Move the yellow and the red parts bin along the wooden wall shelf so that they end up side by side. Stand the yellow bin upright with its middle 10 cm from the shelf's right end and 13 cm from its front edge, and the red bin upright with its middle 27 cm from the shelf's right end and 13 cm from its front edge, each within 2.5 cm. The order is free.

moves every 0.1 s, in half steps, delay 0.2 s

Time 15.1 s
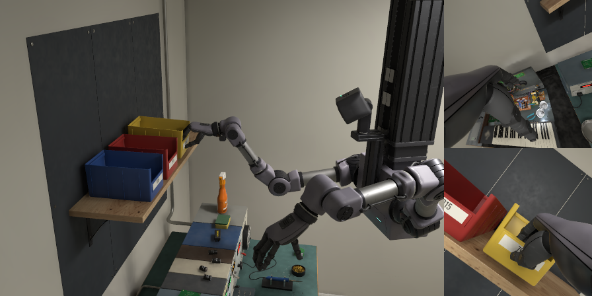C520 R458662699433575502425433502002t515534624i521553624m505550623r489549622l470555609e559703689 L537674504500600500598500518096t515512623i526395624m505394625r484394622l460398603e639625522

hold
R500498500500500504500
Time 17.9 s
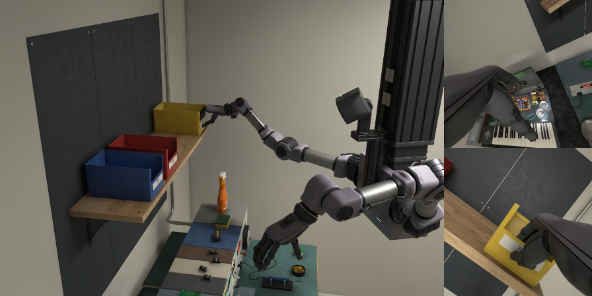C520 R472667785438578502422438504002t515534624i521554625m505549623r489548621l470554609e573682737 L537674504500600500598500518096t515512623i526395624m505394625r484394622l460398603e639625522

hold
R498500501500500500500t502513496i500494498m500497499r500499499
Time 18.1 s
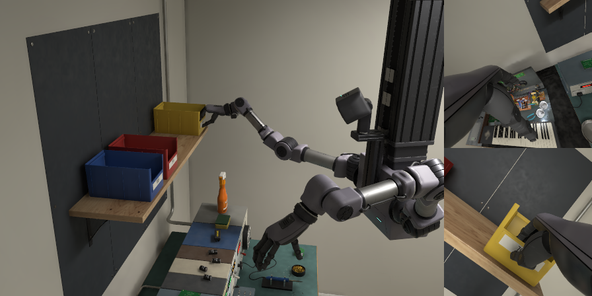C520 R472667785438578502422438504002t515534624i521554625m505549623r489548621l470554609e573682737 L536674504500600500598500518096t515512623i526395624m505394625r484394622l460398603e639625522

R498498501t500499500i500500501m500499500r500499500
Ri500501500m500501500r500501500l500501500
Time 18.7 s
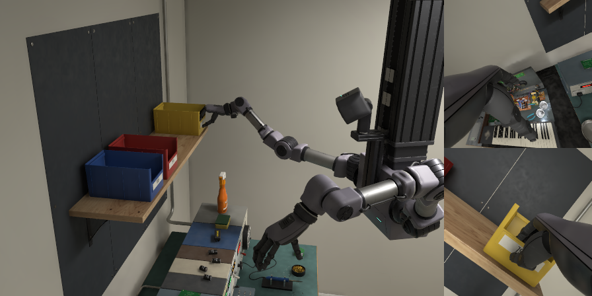C520 R472666785438579502421438504007t515531624i521556625m505551623r489549621l470555609e573681737 L537674504500600500598500518096t515512623i526395624m505394625r484394622l460398603e639625522

R508470498t500493500i501510500m500512501r499507500l499506500
R519464494t500490501i501512500m500512501r498517501l498510500
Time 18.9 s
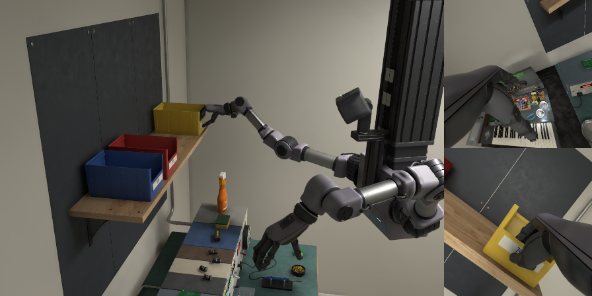C520 R472665785438579502422438504008t515531624i521556625m505552624r489551621l470556609e573679737 L537674504500600500598500518096t515512623i526395624m505394625r484394622l460398603e639625522

R532464492t500490501i501512500m500513501r498519500l497514500
R550472487t500490500i501511500m500514501r499513500l497513500
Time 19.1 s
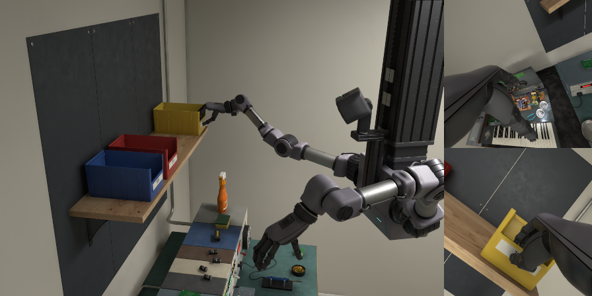C520 R473662784438579502421438504019t515527624i522563625m505559624r488556621l469561609e573678737 L536674504500600500598500518096t515512623i526395624m505394625r484394622l460398603e639625522

R564480474t500491500i501511500m500514501r499513500l497512500
R559490449t500494500
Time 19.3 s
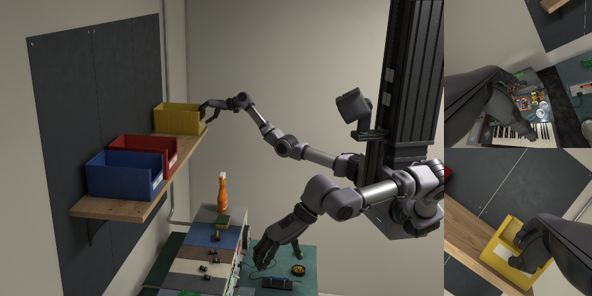C520 R477658783438579502421438504033t515520624i523570625m505567625r487569622l467570609e574683739 L536674504500600500598500518096t515512623i526395624m505394625r484394622l460398603e639625522

R546492425498498501500t500498500m500505500l499504500
R516498405
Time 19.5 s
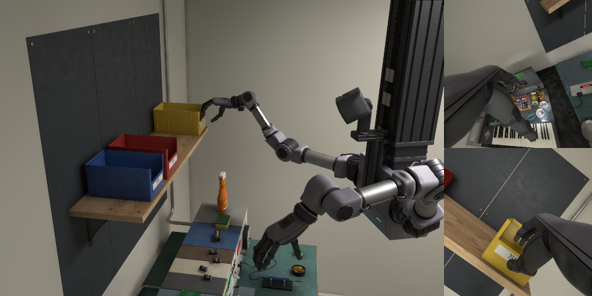C520 R484656780438579503421438504047t515515624i523577625m505576625r487576622l466577609e577691743 L536674504500600500598500518096t515512623i526395624m505394625r484394622l460398603e639625522

R493500392499498503500
R481500385
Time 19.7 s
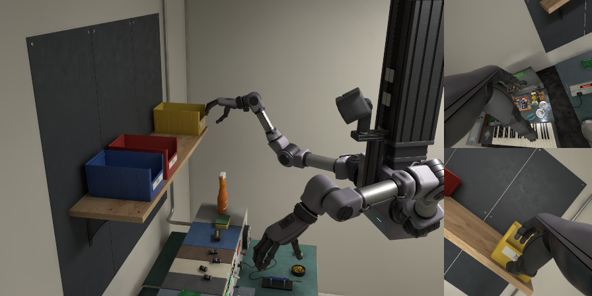C520 R487655772438578503422438504050t515514624i523579625m505579625r486579622l465579609e579697744 L537674504500600500598500518096t515512623i526395624m505394625r484394622l460398603e639625522

R481502390
R480500388499498503500
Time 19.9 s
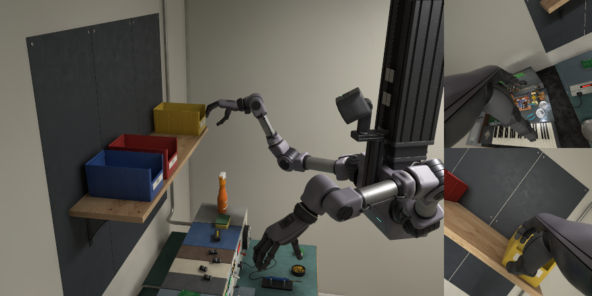C520 R486655760437577503423437504050t515514624i523579625m505579625r486579622l465580609e575701738 L536674504500600500598500518096t515512623i526395624m505394625r484394622l460398603e639625522

R480502388
R481500390501500502500
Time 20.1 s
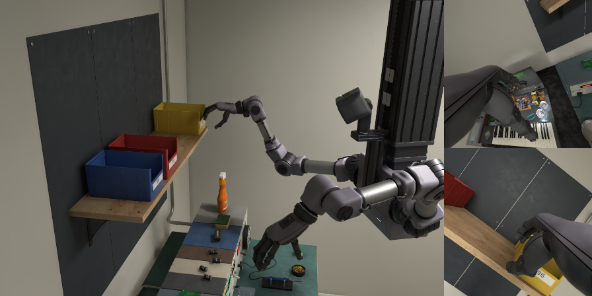C520 R484655748437577502423437504050t515514624i523579625m505579625r486579622l465580609e571704731 L536674504500600500598500518096t515512623i526395624m505394625r484394622l460398603e639625522

R480500388501500502500
R481500390501498502500
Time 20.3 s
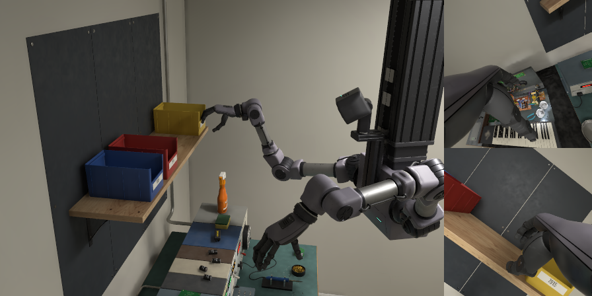C520 R482656736436577502423436503050t515514624i523579625m505579625r486579622l465580609e567706722 L536674504500600500598500518096t515512623i526395624m505394625r484394622l460398603e639625522

R480502388501498502500
R479500391499500503500
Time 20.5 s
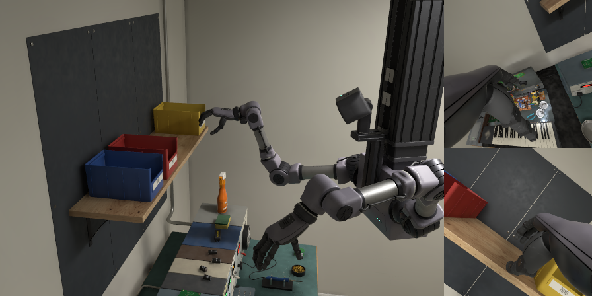C520 R480655724435576502424435503050t515514624i523579625m505579625r486579622l465580609e563707711 L536674504500600500598500518096t515512623i526395624m505394625r484394622l460398603e639625522

R479500391499500503500
R481500390
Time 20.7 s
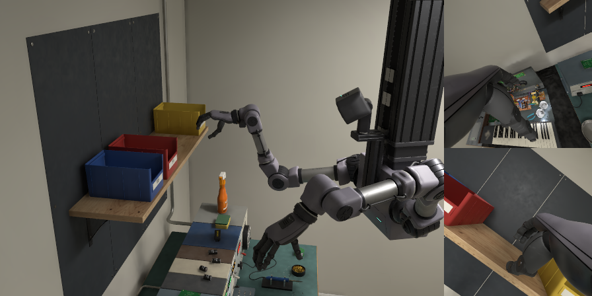C520 R477656712434575502425434503050t515514624i523579625m505579625r486579622l465580609e561708700 L536674504500600500598500518096t515512623i526395624m505394625r484394622l460398603e639625522

R480502388502498504500
R480502388
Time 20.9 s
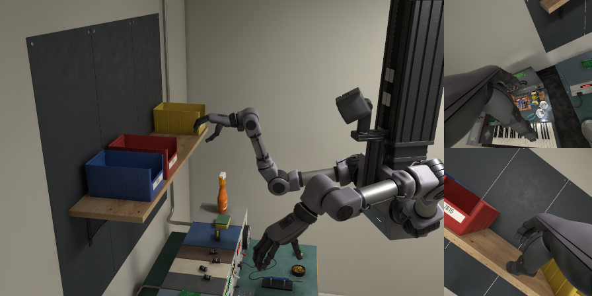C520 R475655701434575502425434503050t515514624i523580625m505579625r486579622l465580609e560707689 L536674504500600500598500518096t515512623i526395624m505394625r484394622l460398603e639625522

R481500390
R478500389499500503500
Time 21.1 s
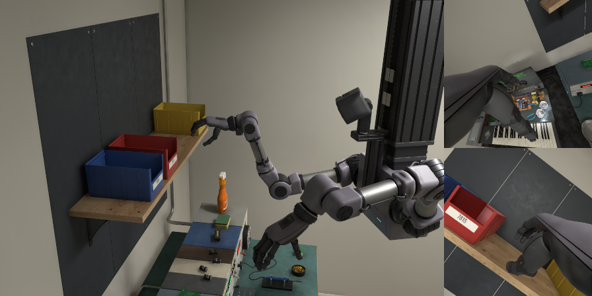C520 R473656689433574502426433502050t515514624i523580625m505579625r486579622l465580609e560707679 L536674504500600500598500518096t515512623i526395624m505394625r484394622l460398603e639625522

R477502396500500504500
R473504401
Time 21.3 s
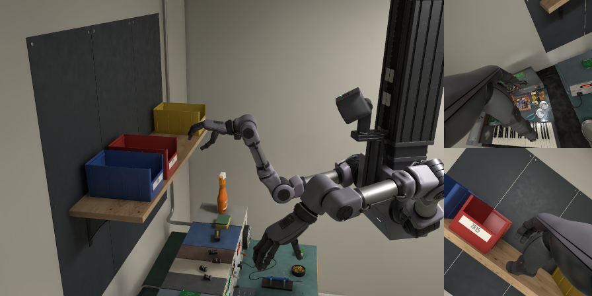C520 R471655677433574502426433502050t515514624i523580625m505579625r486579622l465580609e561705669 L536674504500600500598500518096t515512623i526395624m505394625r484394622l460398603e639625522

R468502413
R462502418
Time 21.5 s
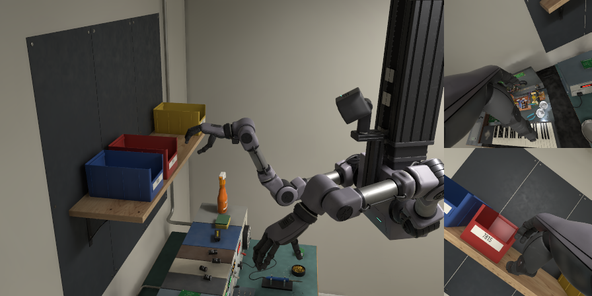C520 R468656666432573502427432502050t515514624i523580625m505579625r486579622l465580609e563704662 L537674504500600500598500518096t515512623i526395624m505394625r484394622l460398603e639625522

R463504429
R478502460
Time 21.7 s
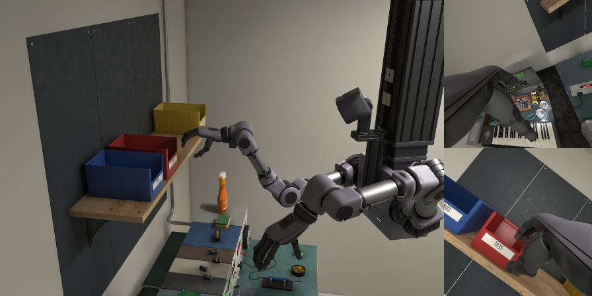C520 R465656657432573503427431502050t515514624i523580625m505579625r486579622l465580609e564700657 L536674504500600500598500518096t515512623i526395624m505394625r484394622l460398603e639625522

hold
hold
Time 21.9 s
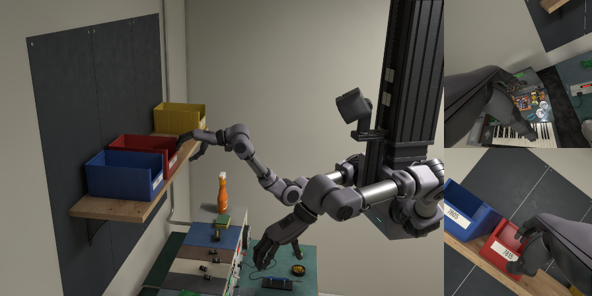C520 R461656650432573502427432502050t515514624i523580625m505579625r486579622l465580609e565698655 L536674504500600500598500518096t515512623i526395624m505394625r484394622l460398603e639625522

R500500500
R496502500t500503500i500499500m500498500r500498500l501497500
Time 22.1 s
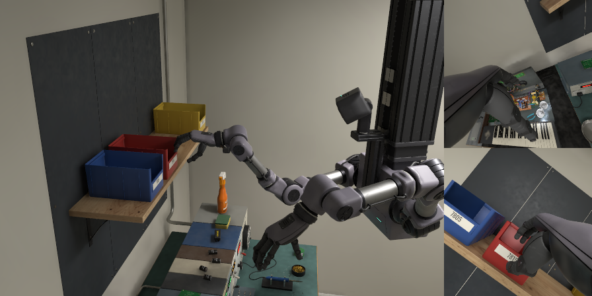C520 R461656650431573503427431502050t515514624i523580625m505579625r486579622l465580609e565698655 L536674504500600500598500518096t515512623i526395624m505394625r484394622l460398603e639625522

R480508504t500506500i500495500m500495500r500495500l501494500
R465516510t500506500m500495500l501494500
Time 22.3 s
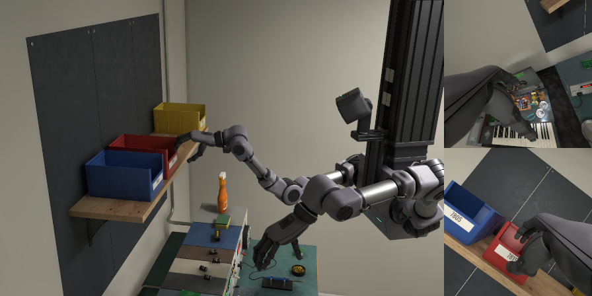C520 R461656650431573502427431502050t515514624i523579625m505579625r486579622l465580609e565698655 L536674504500600500598500518096t515512623i526395624m505394625r484394622l460398603e639625522

R457520512i500495500m500495500r500495500l501494500
R457522510t500504500i500496500m500495500r500495500l501495500
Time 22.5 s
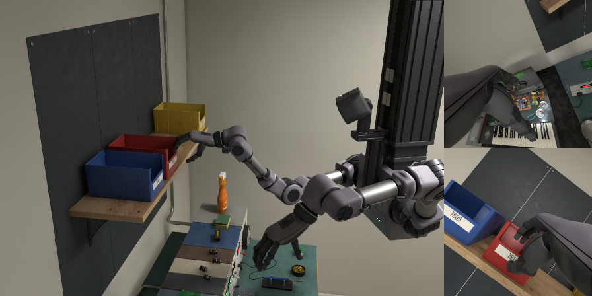C520 R458657650431573502427431502043t515518624i523577625m505576625r487576622l466575609e564697657 L537674504500600500598500518096t515512623i526395624m505394625r484394622l460398603e639625522

R465524508i500496500m500495500r500495500l501495500
R473526505t500503500i500496500m500495500r500494500l501495500
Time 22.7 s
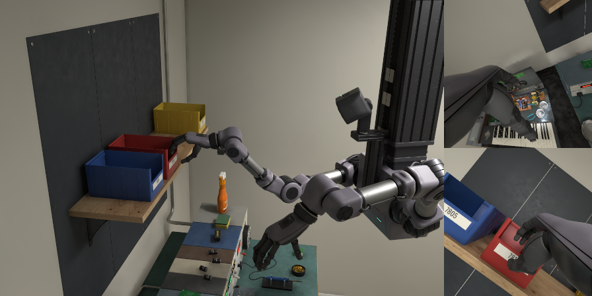C520 R453660652432573502427432502038t515520624i523574625m505573625r487573622l467572609e563695658 L536674504500600500598500518096t515512623i526395624m505394625r484394622l460398603e639625522

R481528503t500504500i500496500m500495500r500494500l501495500
R488526502t500504500i500496500m500495500r501494500l501495500
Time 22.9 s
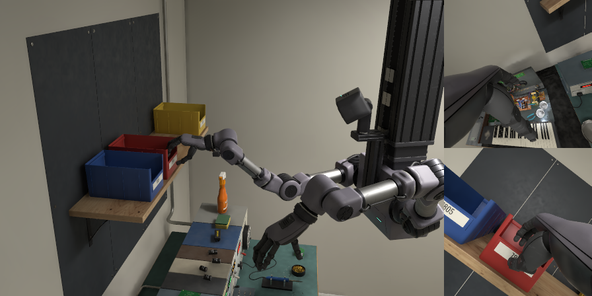C520 R450662652432573502427431502033t515522624i523571625m505570625r487570622l467569609e562695659 L536674504500600500598500518096t515512623i526395624m505394625r484394622l460398603e639625522

R494516501t500504500i500496500m500495500r501494500l501496500
Rt500504500i500496500m500495500r501494500l501496500
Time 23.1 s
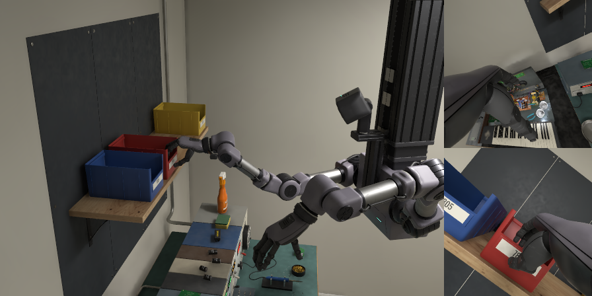C520 R448665653431573502427431502028t515524624i522569625m505567625r488566622l468566609e562696660 L536674504500600500598500518096t515512623i526395624m505394625r484394622l460398603e639625522

R500500500t500499500i500496500m500495500r501494500l501496500
Rt500499500i500496500m500495500r501494500l501496500
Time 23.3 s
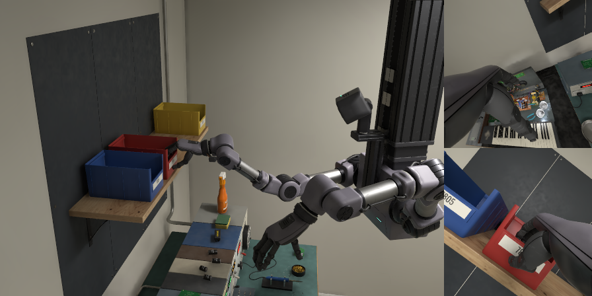C520 R448666653431573502427431502023t515526624i522566625m505564625r488562622l469563609e562696660 L537674504500600500598500518096t515512623i526395624m505394625r484394622l460398603e639625522

Ri500496500m500495500r501494500l501496500
Ri500496500m500495500r501494500l501495500
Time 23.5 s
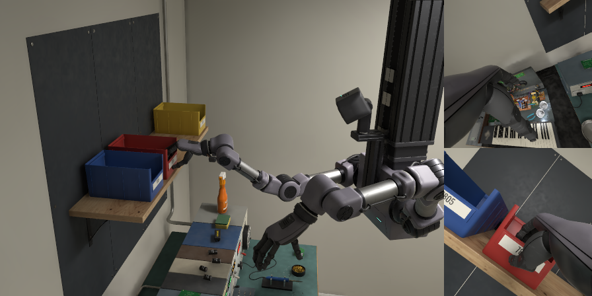C520 R448666653431573502427431502021t515526624i522564625m505560625r488558622l469560609e562696660 L536674504500600500598500518096t515512623i526395624m505394625r484394622l460398603e639625522

Ri500496500m500495500l501495500
Ri500496500m500494500l501495500
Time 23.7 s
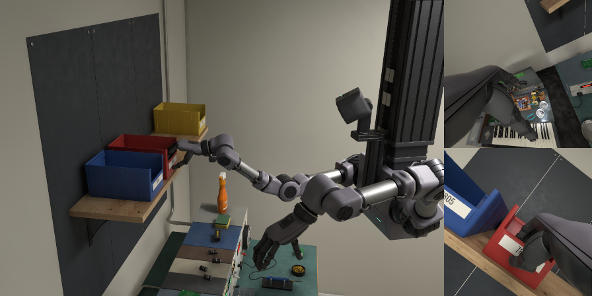C520 R448666653431573502427431502018t515526624i522561625m505557626r489555622l470558609e562696660 L536674504500600500598500518096t515512623i526395624m505394625r484394622l460398603e639625522

Ri500496500
Ri500495500l500500499
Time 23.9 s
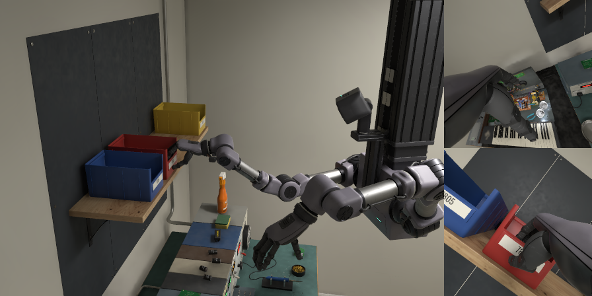C520 R448666653431573502427431502016t515526624i521559625m505554626r489552622l470555609e562696660 L536674504500600500598500518096t515512623i526395624m505394625r484394622l460398603e639625522

Ri500495500l500501500
Rt500504500i500499500r500498500l500499500
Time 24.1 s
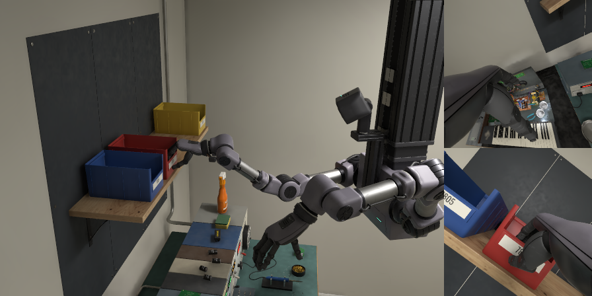C520 R448666653431573502427431502013t515525624i521557625m505551626r489551622l471553610e562696660 L536674504500600500598500518096t515512623i526395624m505394625r484394622l460398603e639625522

Rt501515497i500495497m500497498r500496500l500501500
Rt502525493i499489495m500494497l500498500
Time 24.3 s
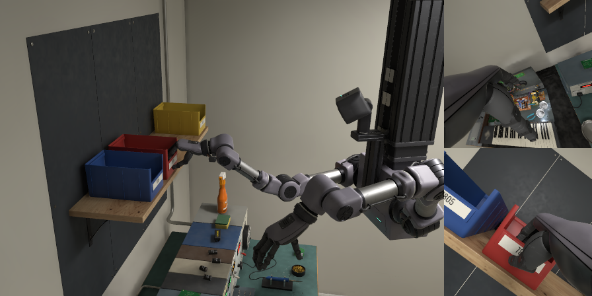C520 R448666653431573502427431502013t515525624i521556626m505551626r489551622l470554609e562696660 L536674504500600500598500518096t515512623i526395624m505394625r484394622l460398603e639625522

Rt503530489i499486493m500493496l500498499
R502492499t503527490l500497499
